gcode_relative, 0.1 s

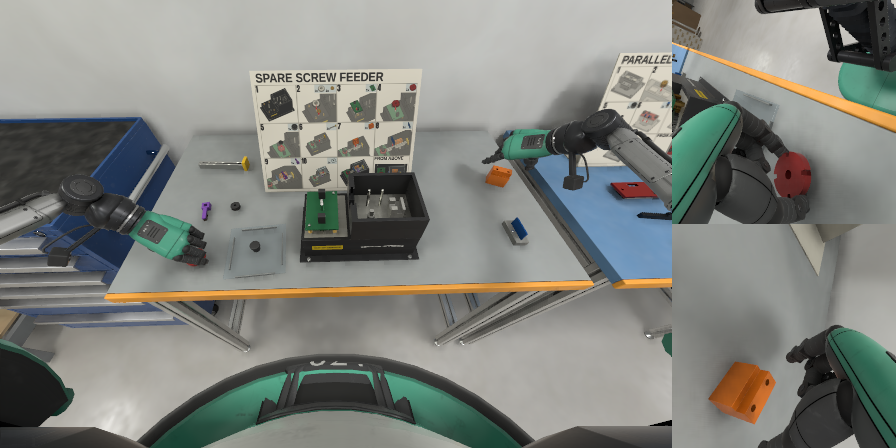R 624 -478 970, 47 -32 -82, 40 91 -12, 63, tips 15 -7 124, 15 100 126, 6 43 74, -10 40 66, -21 39 59. L 359 324 921, 25 -11 -96, 44 90 1, 24, tips 15 -19 125, 15 -71 126, 6 -44 74, -10 -40 66, -22 -39 59. Base. Head 0 52. Camera 86 0 1414, 60 0 -80, 0 -100 0

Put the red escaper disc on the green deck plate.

T2 G91 G1 X0.0 Y0.0 Z0.0 A0.0 B0.0 C0.0 S8.2
T2 M100 (thumb) 0.5 -5.2 -1.0
T2 M100 (index) 0.5 4.9 -1.4
T2 M100 (middle) 0.0 0.0 -1.6
T2 M100 (ring) 0.0 0.0 -1.5
T2 M100 (little) 0.8 0.1 -2.0
